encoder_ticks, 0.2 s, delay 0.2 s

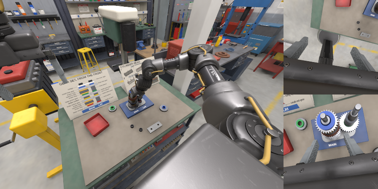R joints 96 48 -110 108 -58 -27 -34, 599 -330 206, 50 -1 -87, -2 -100 0, 65. L joints 160 -1 -138 96 -30 65 -167, 454 58 554, 0 0 -100, 0 -100 0, 110. Torso joints 923. Base. Head -35 43. Camera 118 -46 725, 60 -42 -68, -57 -82 0
3136,2599,801,3274,1390,1746,1660,65,3865,2031,481,3142,1706,2782,150,110,923,0,0,2048,1650,2537

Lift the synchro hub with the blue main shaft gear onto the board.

3089,2543,807,3123,1455,1781,1567,65,3866,2033,481,3144,1706,2781,150,110,923,0,0,2048,1650,2536
